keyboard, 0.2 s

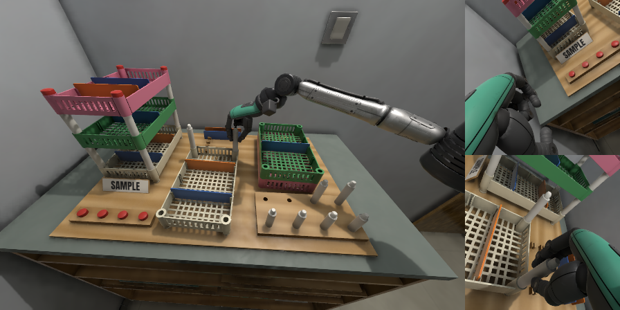R 17 293 441, -12 99 5, -91 -13 39, 8, tips 15 35 124, 25 60 126, 6 56 124, -10 43 56, -22 42 51. L -460 185 33, 0 100 0, -5 0 -100, 19, tips 17 -23 107, 17 -71 107, 7 -44 74, -10 -40 66, -21 -39 60. Base. Camera 1297, 1 64 77, 100 -1 0

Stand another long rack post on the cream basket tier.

R> r5 x8 thumb -2 -19 8 index 3 12 6 middle 0 5 3
